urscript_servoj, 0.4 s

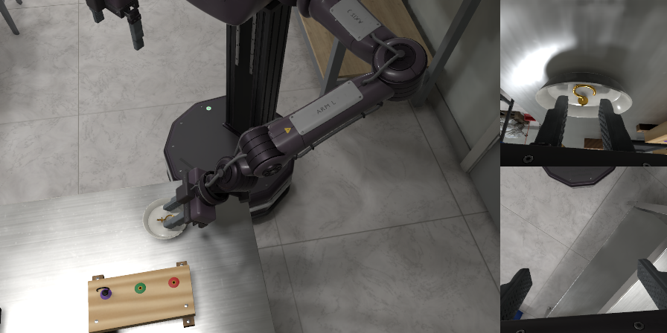R joints 161 8 -128 113 -36 56 -161, 376 -2 266, 0 0 -100, 0 100 0, 110. L joints 86 77 -106 105 -30 7 73, 544 282 29, 48 -47 -74, 70 72 0, 32. Torso joints 670. Camera 809 665 946, -44 -31 -85, -63 77 5
servoj([2.8173, 0.1311, -2.2264, 1.9693, -0.6284, 0.9766, -2.8070]) # right
rq_move(0) # right
servoj([1.4990, 1.3522, -1.8546, 1.8250, -0.5245, 0.1296, 1.2673]) # left
rq_move(182) # left
set_torso([0.670])

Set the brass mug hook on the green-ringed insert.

servoj([1.4771, 1.3440, -1.8620, 1.8114, -0.4931, 0.1333, 1.2502]) # left
